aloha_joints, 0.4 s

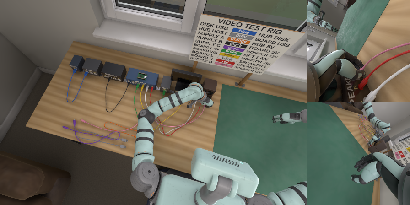R joints 99 85 -78 68 -73 100 60, 597 -385 863, 6 0 -100, -1 100 0, 20, tips 13 23 104, 20 56 105, 6 56 106. L joints 84 36 -45 83 107 -83 -20, 623 2 792, 22 -1 -98, 6 100 0, 5, tips 12 -30 104, 19 -46 105, 5 -49 106. Torso joints 90. Base. Camera 164 190 1792, 36 11 -93, 27 -96 -1
[1.471, 0.633, -0.777, 1.440, 1.860, -1.454, -0.341, 0.07, 0.012, -0.030, 0.104, 0.019, -0.046, 0.105, 0.005, -0.049, 0.106, 1.728, 1.475, -1.358, 1.179, -1.267, 1.743, 1.055, 0.25, 0.013, 0.023, 0.104, 0.020, 0.056, 0.105, 0.006, 0.056, 0.106, 0.090, 0.000, 0.000, 0.000]

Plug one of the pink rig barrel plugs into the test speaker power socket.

[1.484, 0.620, -0.771, 1.388, 1.873, -1.460, -0.374, 0.00, 0.014, -0.046, 0.098, 0.018, -0.038, 0.102, 0.005, -0.039, 0.101, 1.728, 1.468, -1.360, 1.170, -1.269, 1.746, 1.051, 0.25, 0.013, 0.023, 0.104, 0.020, 0.056, 0.105, 0.006, 0.056, 0.105, 0.090, 0.000, 0.000, 0.000]
